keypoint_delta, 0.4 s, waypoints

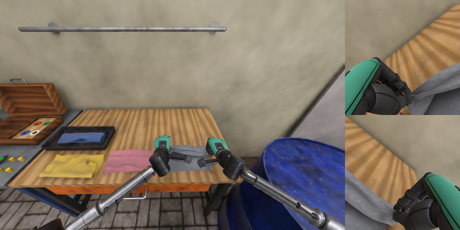R 190 515 372, 0 92 39, -2 -39 92, 0, tips 16 36 125, 21 49 125, 4 49 125, -13 47 122, -27 49 109. L -30 513 381, 0 93 38, 1 38 -93, 0, tips 16 -39 125, 20 -53 126, 3 -52 125, -13 -47 121, -27 -49 109. Base. Head 0 34. Camera 1390, 0 61 79, 100 0 0

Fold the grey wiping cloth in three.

R500509492500498503500498503t504536482i498481490m501491495r500500500l500500500 L500508492500498505500497504t503465482i499522490m501508496r500500500l500500500 B500500500
